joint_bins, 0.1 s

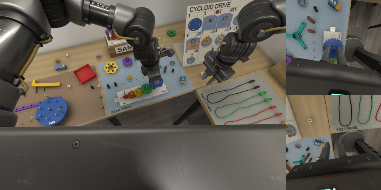R joints 107 43 -126 126 -63 -3 -125, 420 -300 121, 0 0 -100, -92 -40 0, 24. L joints 93 -1 -108 101 -58 -5 110, 437 -68 105, 4 -26 -97, -99 -16 1, 20. Torso joints 777. Base. Camera 111 0 631, 42 0 -91, -1 -100 0

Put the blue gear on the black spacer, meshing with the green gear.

128 128 128 128 128 128 128 55 128 128 128 128 128 128 128 0 128 128 128 128
